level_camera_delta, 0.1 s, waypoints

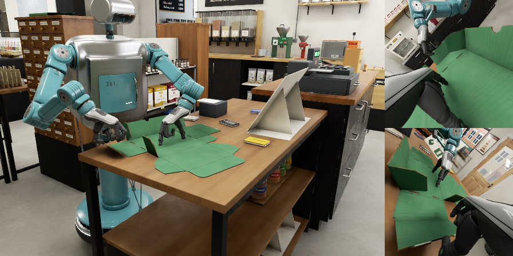R -291 379 1022, 8 100 -1, 100 -8 -4, 30, tips 10 15 107, 16 75 108, 6 44 75. L -83 412 1155, -1 100 -3, 75 2 66, 73, tips 15 15 121, 15 -101 125, 6 -44 75. Base. Camera 425, 0 30 95, 100 0 0

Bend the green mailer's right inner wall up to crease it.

R550450550503476486493t512508497i500500500m501500500 L502522503502501500485t498491501i503511503m500500500 B500500500
